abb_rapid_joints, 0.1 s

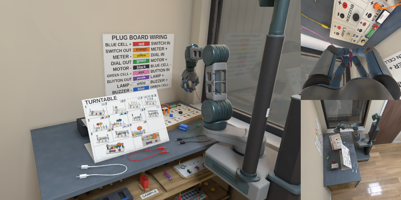R joints -31 43 5 100 22 53 -18, 602 -90 205, 28 -29 -91, 92 -19 34, 17, tips 0 -18 158, 18 0 157, 0 18 157, -18 0 157. Torso joints 562. Base. Camera -468 866 610, 81 -49 -33, -51 -86 2
MoveAbsJ [-30.9,43.4,5.1,99.8,21.6,52.8,-18.3], vmax, fine, tool0;
g_MoveTo 16.6;
Set_thumb [0.0,-17.9,157.6];
Set_index [17.8,0.0,157.3];
Set_middle [0.0,17.6,157.4];
Set_ring [-17.8,0.0,157.0];
Set_torso [561.9];
Set_base [0.0,0.0,0.0];

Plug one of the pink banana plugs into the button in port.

MoveAbsJ [-32.4,40.6,13.5,100.4,25.6,42.1,-16.4], vmax, fine, tool0;
g_MoveTo 1.8;
Set_index [17.7,0.0,157.3];
Set_middle [0.0,1.4,149.0];
Set_ring [-2.3,0.0,149.0];
Set_base [-0.1,0.0,0.0];
